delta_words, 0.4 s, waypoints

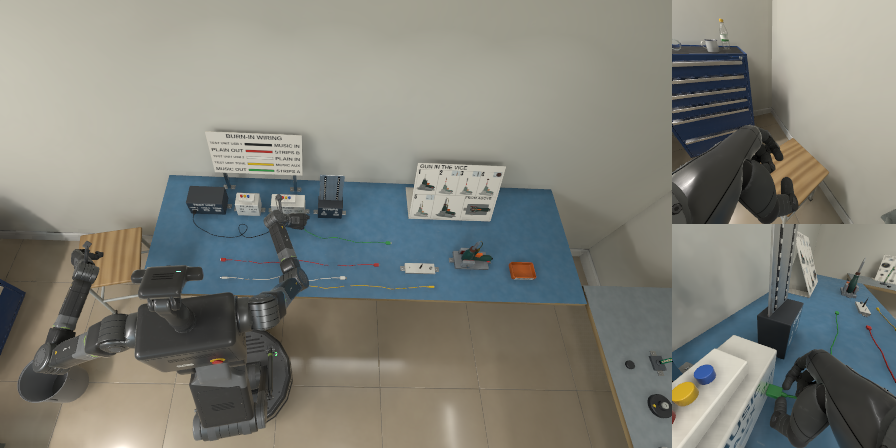R -92 1676 966, -2 88 47, 100 0 3, 5, tips 19 32 107, 18 59 108, 7 45 63, -10 43 56, -22 42 51. L -934 1550 706, 11 77 63, 99 0 -17, 14, tips 17 -27 107, 17 -68 108, 6 -43 74, -10 -40 66, -21 -39 60. Base. Camera 1710, 5 87 49, 100 -5 0

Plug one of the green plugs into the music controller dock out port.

R up 15 near 6 open 11t500494500i499508499m500499505r500499504l501498503 L right 90 down 23 away 32 tipaway 2 cw 16t500500500i500500500m500500500l500500500 B500500500
